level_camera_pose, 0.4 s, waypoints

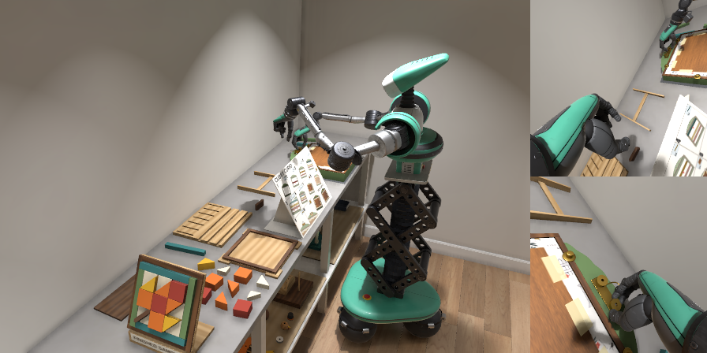R 210 1015 2520, 0 100 0, -100 0 -4, 16, tips 15 31 124, 24 63 125, 6 61 125, -10 40 60, -21 40 54. L 94 740 1970, 0 100 0, 52 0 -86, 20, tips 15 -22 124, 15 -71 125, 6 -43 74, -10 -41 66, -21 -39 60. Base. Camera 1089, 0 43 90, 100 0 0
R552754880500600500400500496016t500500500i500500500m500500500r500500500l500500500 L523685742500600500552500414020t500500500i500500500m500500500r500500500l500500500 B500500500

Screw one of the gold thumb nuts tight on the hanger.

R552754880500600499414500551000t503523491i498490497m500489495r500501497l500501498 L523685742500600500551500414020r500500499
